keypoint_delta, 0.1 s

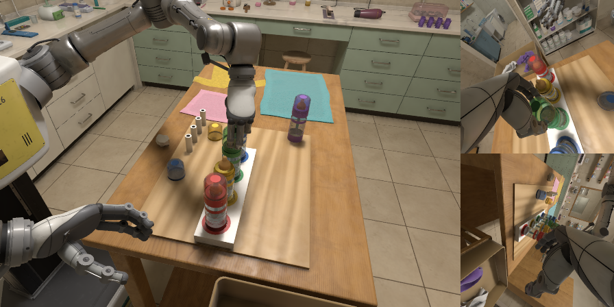R -157 445 262, 89 42 -19, 13 16 98, 78, tips 11 4 134, 24 98 135, 6 98 135, -12 99 132. L 19 446 610, -2 98 21, -6 -21 98, 46, tips 13 -18 134, 26 -81 135, 7 -80 135, -12 -47 60. Base. Camera 1499, 1 64 77, 100 -2 0

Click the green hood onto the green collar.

R500500500501501505500499496t500500500i500500500m500500501r500500500 L500505500501502486499496515t502467491i498516497m499515495r500501500 B500500500
